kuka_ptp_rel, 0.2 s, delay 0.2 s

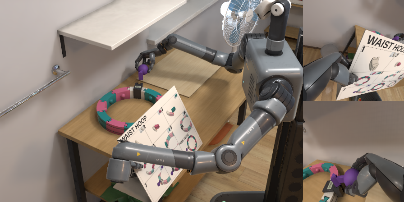R joints 1 42 22 95 71 -60 26, 577 -482 111, 33 66 -68, 90 -44 0, 47, tips 17 11 124, 26 74 125, 6 74 124, -14 43 56. L joints 45 48 -15 60 97 -104 13, 581 301 148, -67 -55 -50, -74 44 51, 0, tips 17 -39 124, 24 -52 125, 6 -53 124, -13 -54 121. Torso joints 613. Camera 511 1409 1205, 1 -82 -57, -100 0 -2

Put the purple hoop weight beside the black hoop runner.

R: PTP_REL {A1 0.24, A2 -0.14, A3 -0.06, A4 -0.45, A5 0.24, A6 0.10, A7 -0.44}
R: GRIP(32.5)
